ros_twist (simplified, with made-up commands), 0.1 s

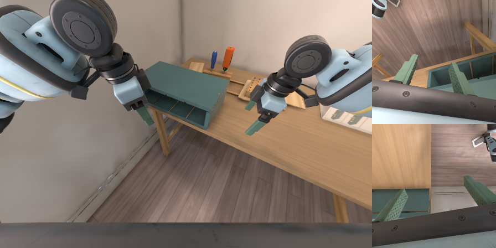R 499 -219 176, 5 17 -98, -96 29 0, 109. L 463 114 239, 8 -16 -98, 91 42 0, 60. Base. Head 0 50. Camera 209 0 491, 64 0 -77, 0 -100 0

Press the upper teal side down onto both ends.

right_twist: {linear: {x: 0.000, y: 0.000, z: 0.000}, angular: {x: 0.00, y: 0.00, z: 0.00}}
right_gripper: {position: 0.109}
left_twist: {linear: {x: 0.000, y: 0.000, z: 0.000}, angular: {x: 0.00, y: 0.00, z: 0.00}}
left_gripper: {position: 0.060}
cmd_vel: {linear: {x: 0.047, y: 0.013}, angular: {z: -0.08}}
head: {pan: 0.00, tilt: 0.00}
